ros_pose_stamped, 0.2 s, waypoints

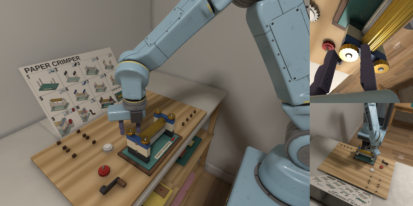R 487 185 932, 0 0 -100, -68 -73 0, 37. Camera 207 479 1277, 50 -69 -52, -81 -59 2
pose: {position: {x: 0.4869, y: 0.1852, z: 0.9324}, orientation: {x: 0.931, y: -0.365, z: 0.001, w: 0.000}}
gripper: {position: 0.0370}

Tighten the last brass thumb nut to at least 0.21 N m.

pose: {position: {x: 0.5000, y: 0.1823, z: 0.9325}, orientation: {x: 0.999, y: 0.049, z: 0.002, w: 0.000}}
gripper: {position: 0.0310}
